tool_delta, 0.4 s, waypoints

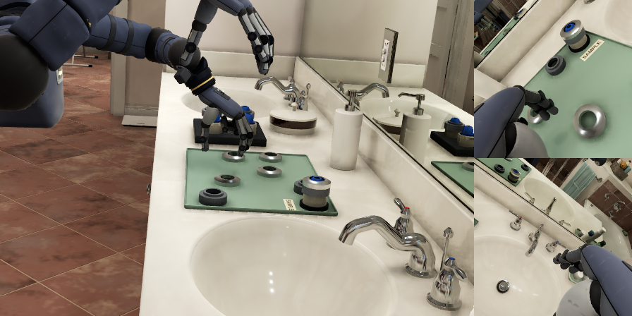R -7 162 1024, 0 100 0, 100 0 -1, 96, tips 15 -12 123, 21 106 124, 4 106 125, -13 107 122, -28 104 102. L 3 425 1460, 0 100 0, -99 0 13, 65, tips 15 -7 125, 24 -87 126, 7 -86 126, -10 -40 66, -22 -39 60. Base. Camera 497, 2 29 96, 100 -8 0

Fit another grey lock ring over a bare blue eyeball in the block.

R500500500500500500500 L666497527500500505501t500500500i500500500m500500500r500500500l500500500 B500500500
